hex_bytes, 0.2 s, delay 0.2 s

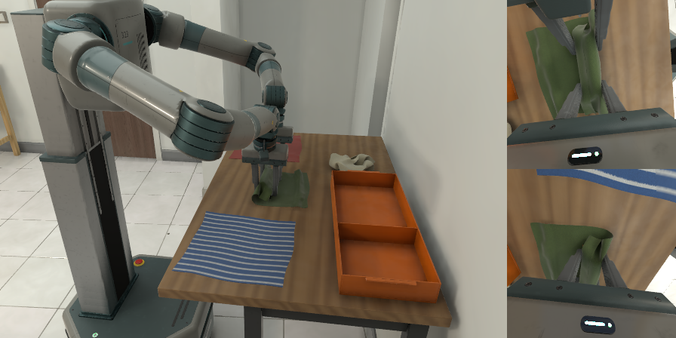R 35 608 1060, 3 98 20, -98 -1 19, 46. L 53 606 1153, -4 98 -21, -98 0 19, 47. Base. Camera 625, 0 45 89, 100 1 0

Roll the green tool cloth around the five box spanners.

7FF8188037F77FE804AB97FC81A7FF7F47FD7FDAD3800800800
